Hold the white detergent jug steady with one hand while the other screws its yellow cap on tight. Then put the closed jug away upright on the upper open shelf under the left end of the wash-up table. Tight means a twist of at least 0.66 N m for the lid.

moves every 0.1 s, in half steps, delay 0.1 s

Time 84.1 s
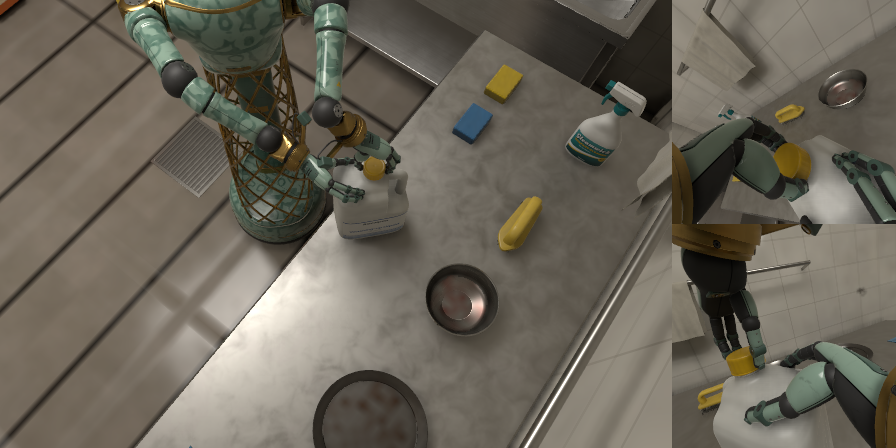C569 R505766382588545514522486404070t523499605i519579606m509585605e417730419 L515756383500600500400500508043t513489605i517433605m504434606e493700440

L504504496500536502500t502467491i500521495m500508497
L504504496500554502500t503456483i499528491m500513496e535480537
L504502496500566500500i499528491
L506502496500572500500t504456481i499531489m501517495
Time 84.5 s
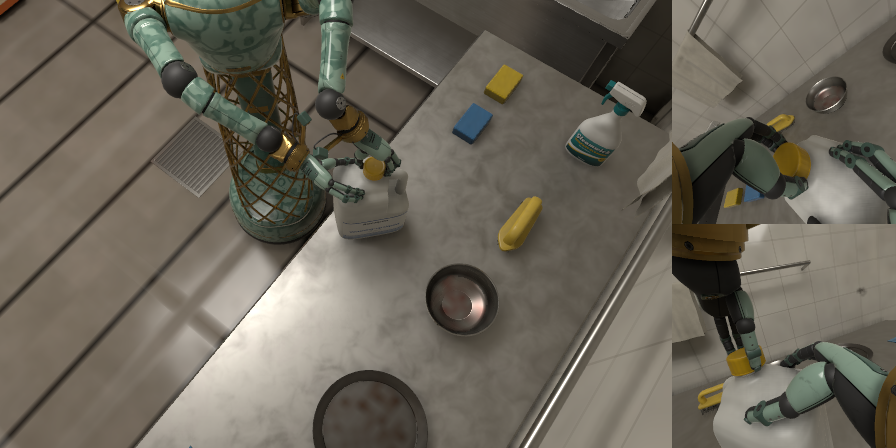C569 R505766382588545514522486404070t523500605i519579606m509585605e417730419 L515756383500600500405500532040t514487604i518434605m503434605e497697444

L506504496500574500500t503457481m501517495
L506504496500574500500e563512542
L506502496500572500500i500531490
L506504496500572500500
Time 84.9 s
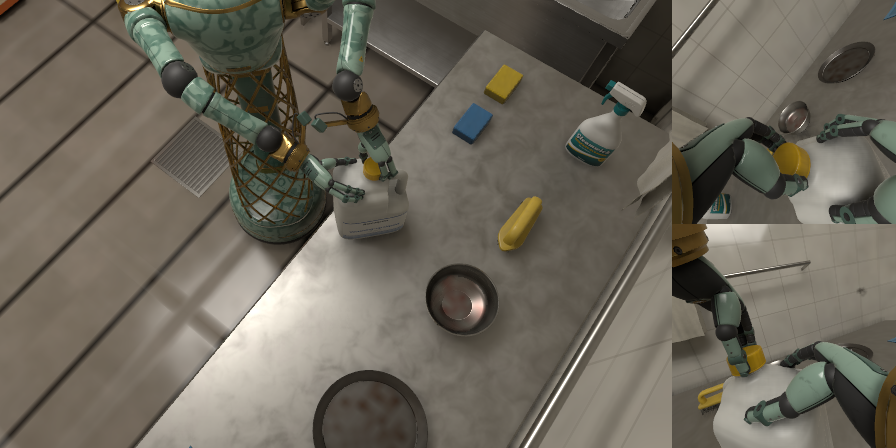C569 R505766382588545514522486404070t523500605i519579606m509585605e417731419 L515757383500600500436500577039t514486605i517434605m503435605e508696454

L506504496500572500500
L506504494500572500500
L506504494500572500500
L504504494500566500500
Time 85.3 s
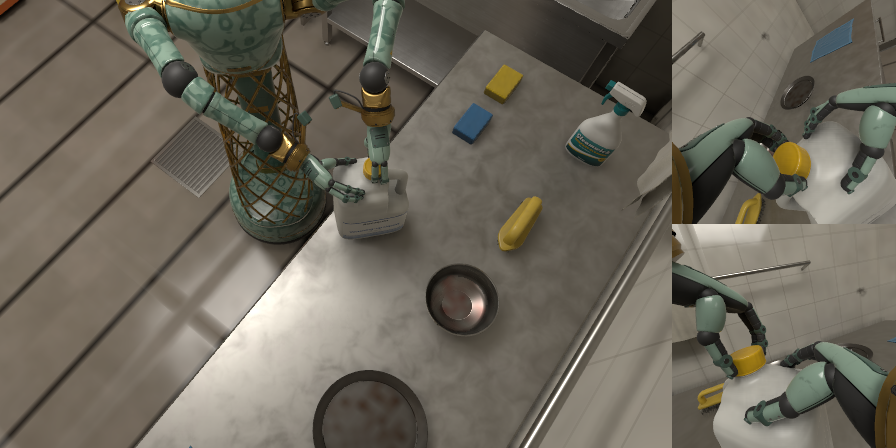C569 R505766382588545514522486404070t523500605i519579606m509585605e417730419 L515757384500600500485500599039t513486604i520435605m504435605e521704459

L504504494500558500500
L504504494500552500500
L504504494500546500500
L504504494500540500500
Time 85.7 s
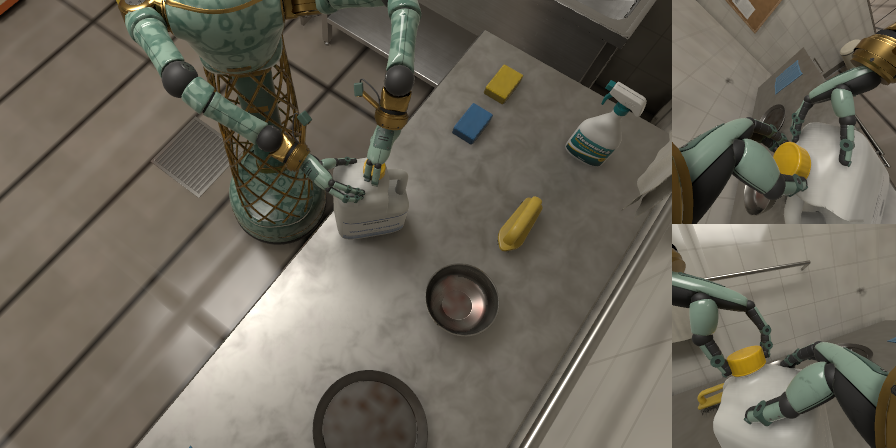C569 R505766382588545513522486404070t523500605i519579606m509585605e417730419 L516757383499600499529501596039t514486604i520435605m504435605e527713458

L502504494500538500500
L502504496500538500500
L500504496500536500500
L500504496500532500500t496457481i498532489m501515496
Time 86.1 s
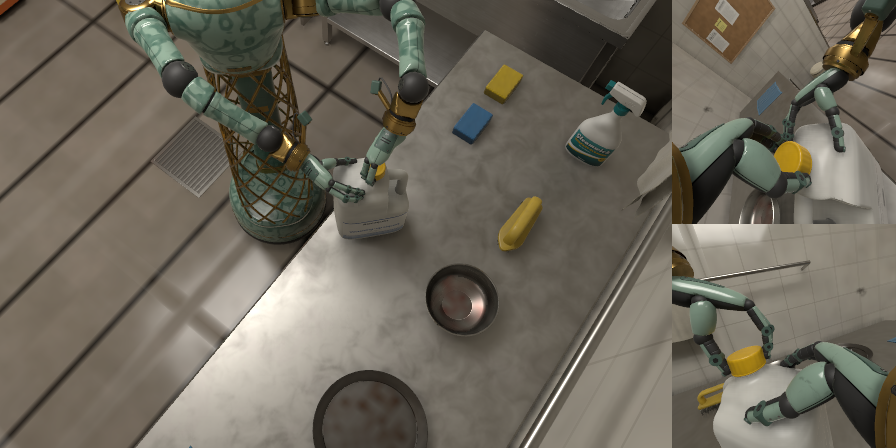C569 R505766382588545513522486404070t523499605i519579606m509585605e417730419 L516757383499600499554501584038t520486604i519434605m503436605e526717454

L500504498500530500500
L500502498500520500500t492457481
hold
Lt490457481
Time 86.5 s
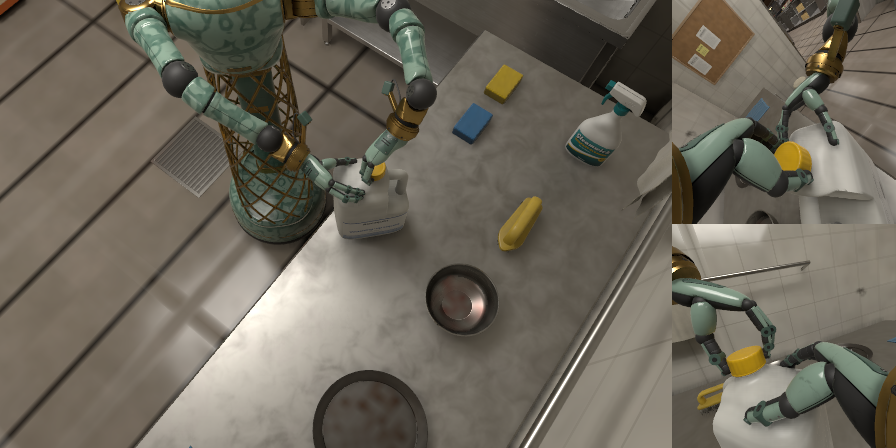C569 R505767382588545513522486404070t523499605i519579606m509585605e417730419 L516757383499600499569501573037t522486604i512435605m501437605e525718450

hold
Lt488457481m503514495
hold
Lt487457480i505532489
L500502498
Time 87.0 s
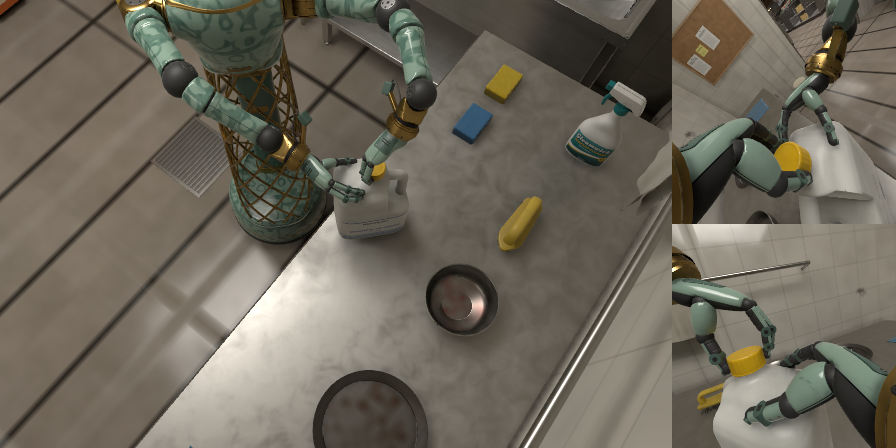C569 R505766382588545513522485404070t523499605i519579606m509585605e417730419 L516757383499600499569501573037t521486604i512434605m501437605e525718450

hold
L502502496502504500500
hold
L502502496500504500500
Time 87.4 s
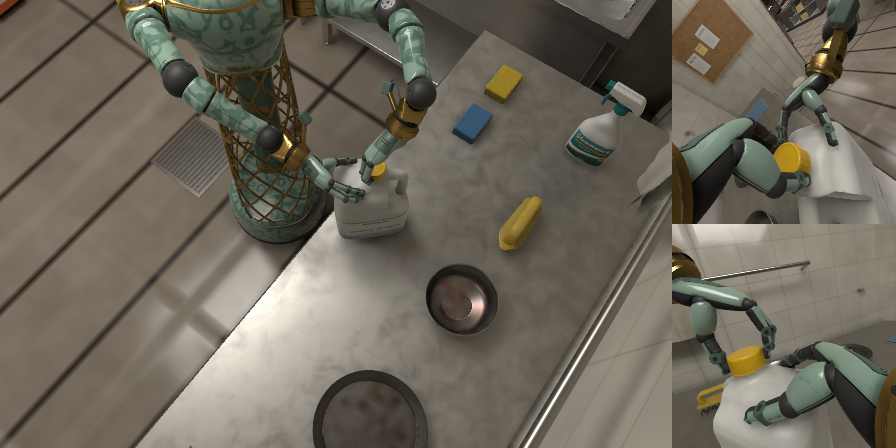C569 R505766382588545513522485404070t524499605i519579606m509585605e417730419 L516757383500600500568500573038t519486604i512434605m501437605e524718450

L500502498498510500500
L500502498498522498500
L500502496498530498500t489457480i505533488
L500502498498532498500
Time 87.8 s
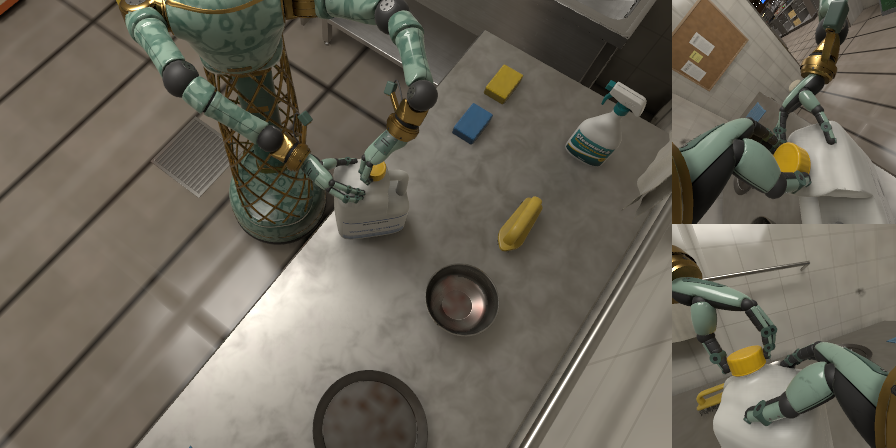C569 R505767382588545513522485403070t524499605i519579606m509585604e417730419 L516757383501600499574500567038t519486604i512434605m501437605e524719449

L498502498498532498500
L498502500498530498500i496529491m503515495
L498502500498526500500i492522493m504517494
L496502500498520500500t490458481
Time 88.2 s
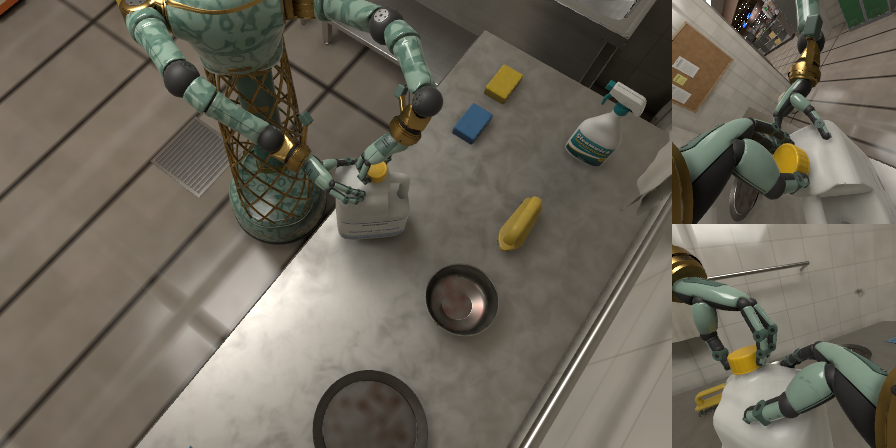C569 R505767381588545512521485403072t525499605i519580606m509587604e417730419 L516757383502600497585500552036t517485604i523438605m501436605e521720444

L498502500498516498500t490460482i496524492
L496502500500514498500
L496502500500514500500t489461484i496524493m504517495
L496502502500514500500t490460482i496524492m504517494
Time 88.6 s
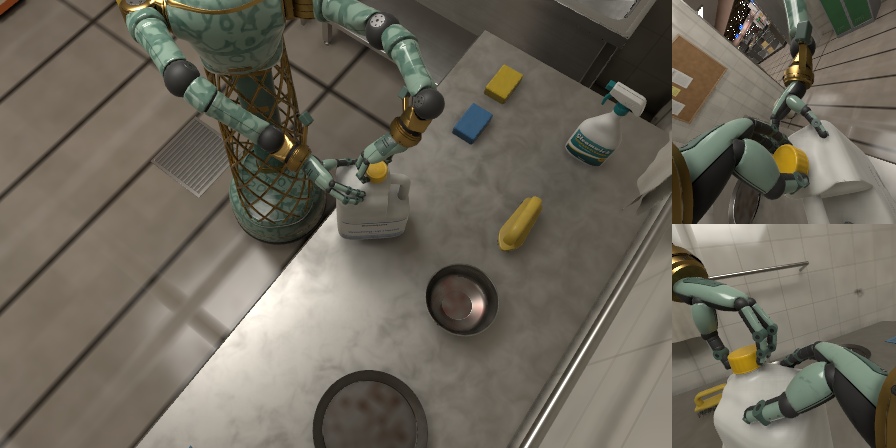C569 R505767381588545512521485403072t525499605i519580606m509587604e417730419 L516757383502600495589501546036t517485604i522437605m501435605e519721442

L496502502500512500500t490458481i496526491
Lt490460482
L496502500t490458481m504518493
Li498527491m504519493
